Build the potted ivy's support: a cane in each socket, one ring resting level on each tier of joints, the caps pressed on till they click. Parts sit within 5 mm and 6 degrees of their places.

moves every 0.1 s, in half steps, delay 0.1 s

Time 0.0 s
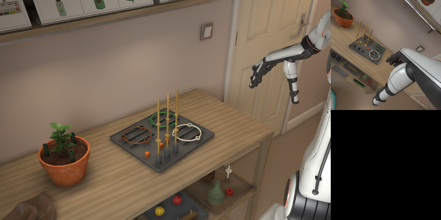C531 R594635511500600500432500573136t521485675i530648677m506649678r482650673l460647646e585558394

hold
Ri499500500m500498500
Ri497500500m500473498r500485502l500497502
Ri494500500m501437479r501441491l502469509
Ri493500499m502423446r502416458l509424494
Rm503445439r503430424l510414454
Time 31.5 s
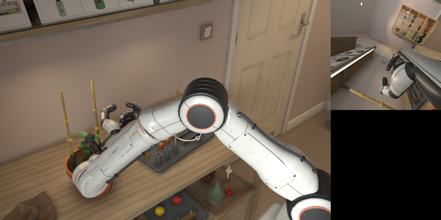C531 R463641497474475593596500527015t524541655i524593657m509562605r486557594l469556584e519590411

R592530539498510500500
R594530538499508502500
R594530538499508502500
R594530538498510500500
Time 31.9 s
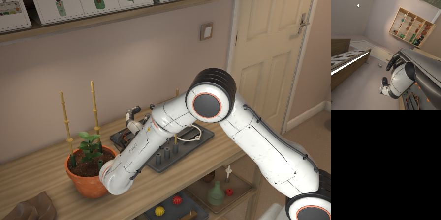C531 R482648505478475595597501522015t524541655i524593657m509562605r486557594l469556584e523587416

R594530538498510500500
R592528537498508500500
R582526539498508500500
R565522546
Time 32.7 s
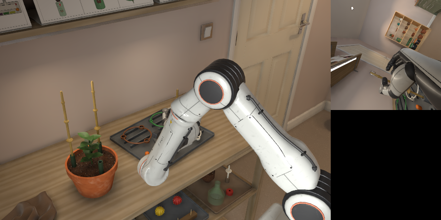C531 R512658522486476596599502515015t524541655i524593657m509562605r486557594l469556584e530588430

hold
hold
hold
R499498511t500504500i500494500
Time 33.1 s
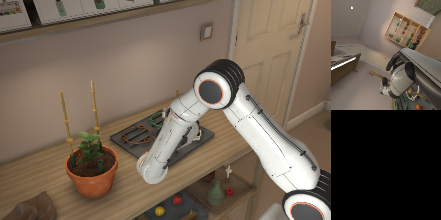C531 R512658524487477596599502514015t524541655i524593657m509562605r486557594l469556584e530588430

R495498522500500498500
R496498524t500504500i501494500
R497498521i501494499
R500498516t500502500i501494499
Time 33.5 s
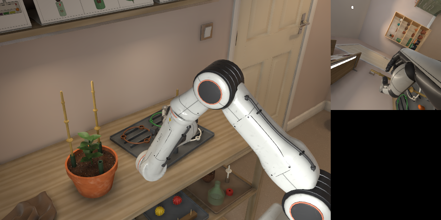C531 R511658527487477596599501514009t524545655i525588657m509562605r486557594l469556584e529589432

R501498512t500502500i500494500
R501498506t500503500i500495500
Rt500504500i500495500
Rt500504500i501494500
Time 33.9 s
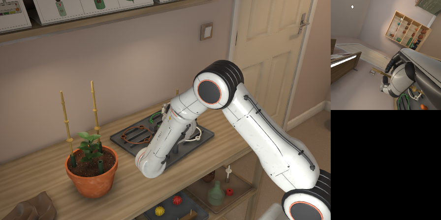C531 R510658530487477596599501514003t524547655i526581657m509562605r486557594l469556584e530590434

Rt500504500i501495500
Rt500504500i501495500
Rt500505500
R502496500t500505500
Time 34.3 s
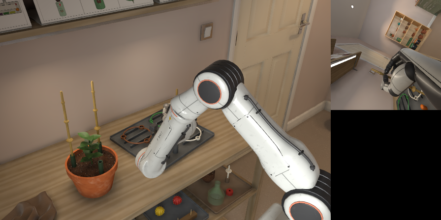C531 R510658530487477596599501514000t524552655i527575657m509562605r486557594l469556584e530590434

R502480500t500502498i500497498r500500499
R502460500t501504497i501493496m500500497r500500497l501500498
R502440500t502507495i502490494m500499495r500500496l501501496
R500430498t502509495r500500496
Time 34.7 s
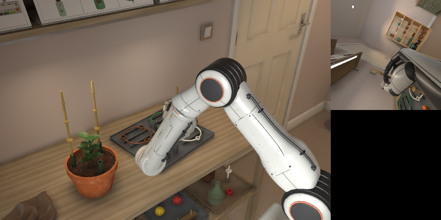C531 R510654530486477596599501514000t524553655i527575657m509562605r486557593l469556584e532587432

R491436488t501510495m500500495r500500496l501501496
R477444475500498502500m500500495r500500496l501501497
R454454456500492502500r500501496l501501497
R438462441502490500500m500500496r500501496l500501497
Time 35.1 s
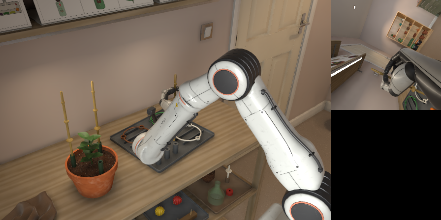C531 R507641528486478596599501515000t525553655i527574657m509561598r486557588l470557579e537579426

R430466433502490500500m500500496r500501496l500501497
R427468432502488501500
R427466432502488501500m500501496r500501496l500501497
R427466432502488501500
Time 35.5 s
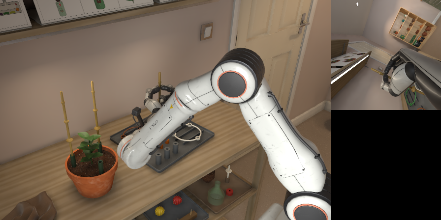C531 R492633514478478595597501523000t525553655i527574657m509561593r486558583l470559575e536576417

R427466432502488500500
R428466434502488500500m500502498r499502499l500500499
R428466434502486501500
R427466432502486501500
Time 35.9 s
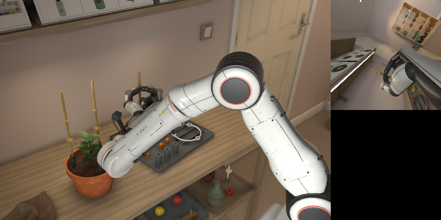C531 R475626499470477593595501531000t525553655i527574657m509563590r486559580l469559573e535575409

R427466432502488500500
R427466432502488500500
R430468433502486501500
R433470436502486500500
